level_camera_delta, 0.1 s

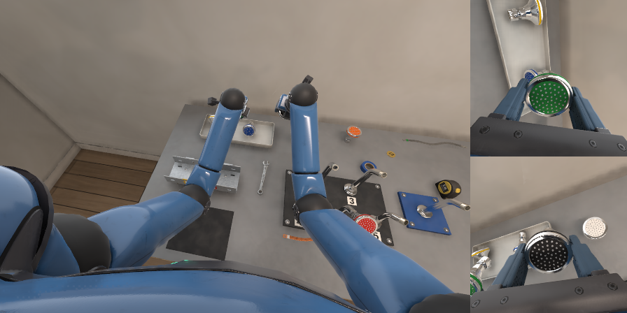R 202 565 585, 5 81 58, 95 15 -28, 64. L 15 592 605, 10 80 60, 40 -58 71, 64. Base. Camera 799, 0 84 55, 100 0 0

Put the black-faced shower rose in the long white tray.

R459526515498495492490 L472513537502537532490 B500500500
